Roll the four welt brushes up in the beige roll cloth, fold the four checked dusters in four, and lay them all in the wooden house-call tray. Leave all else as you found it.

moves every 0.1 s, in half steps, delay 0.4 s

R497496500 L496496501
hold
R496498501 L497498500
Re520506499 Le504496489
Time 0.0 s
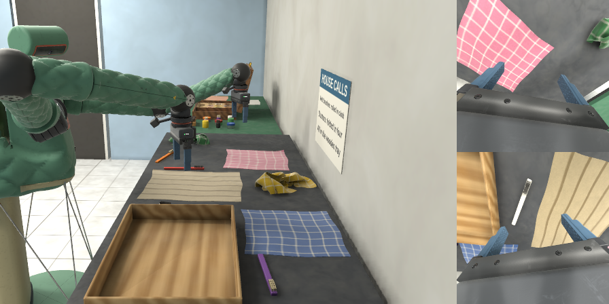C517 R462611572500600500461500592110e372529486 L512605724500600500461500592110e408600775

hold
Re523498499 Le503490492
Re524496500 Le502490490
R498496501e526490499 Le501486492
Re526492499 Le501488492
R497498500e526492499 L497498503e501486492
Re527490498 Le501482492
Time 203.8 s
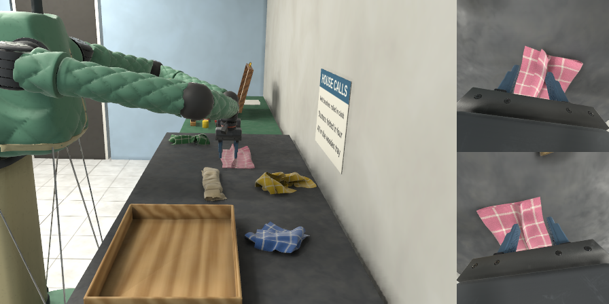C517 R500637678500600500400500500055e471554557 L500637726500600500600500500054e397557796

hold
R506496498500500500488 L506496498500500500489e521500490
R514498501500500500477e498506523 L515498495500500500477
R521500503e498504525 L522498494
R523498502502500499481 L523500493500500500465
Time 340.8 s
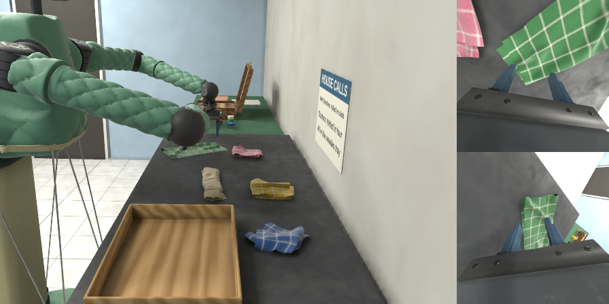C517 R447629695472578556437441551051e466569538 L477630743502600497405503531070e369545808

R510498499497486487500e507484523 L484498506499534496500
R511498501498484486504e507482526 L481496506499536496500
R512498505498484486500 L480496507499536496500
R512500505497482487504 L480496507499536496504
R511498506497482487500 L480496504499534496500
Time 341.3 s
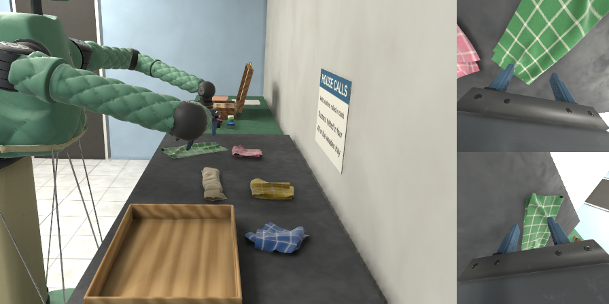C517 R449629694475582552425450544057e468564541 L473630745503600494420506559074e364543809

R514498507498482486503 L481496506499536496500
R515498508498480486500 L480496507499538496500
R514498509497478487504 L480496504499538496504
R512498511497480487500 L479496503500536494500
R512498511498480489504 L480498504500536494500
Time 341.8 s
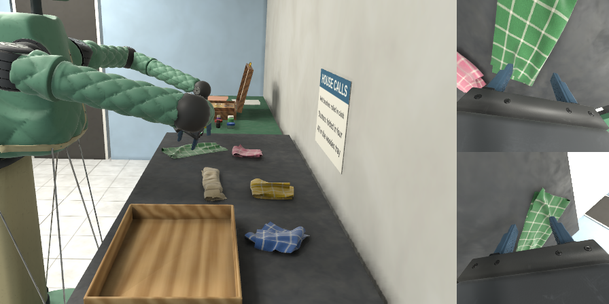C517 R453629696477586546414460532068e469560547 L468630747505600492443509582078e358541810

R514498509498480489500 L481496503500536494500
R512498511498480489504 L484496500499536496503
R509498511498482489500 L484496500499534496500
R508498509498482489500e502488536 L486496499500534494500
R506498510498482489500 L485496498500534494500
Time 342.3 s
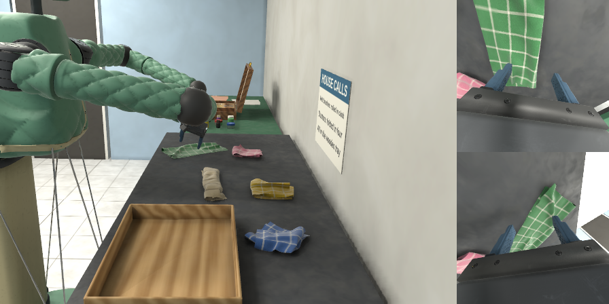C517 R457630699479589540406471516076e470557553 L463630749506599490474511596082e352538811

R505498512499484490505 L485498495500534494504
R505500512498484491500 L486498493500534494500
R505500512498484491500 L488498492500536494500
R505502515498484491500 L488500489499536493500
R506502513499484493505 L487502488499536493504
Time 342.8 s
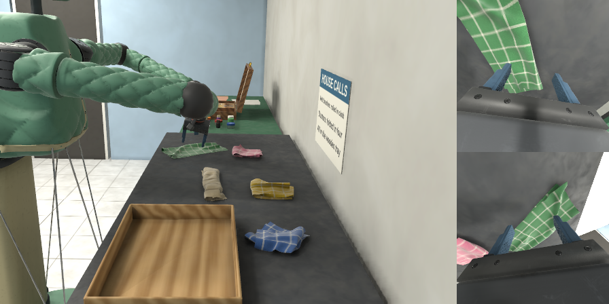C517 R460630702482592535402481500086e471554560 L460630749507599488506512599089e348537812

R505502515499484493500 L488502486499536493500
R505502515499484493500 L487502485502536493500
R503502516498484491500 L488502484501534492500
R503502516498484491505 L490504485499534493504
R502502517499484493500 L490504485499532493500
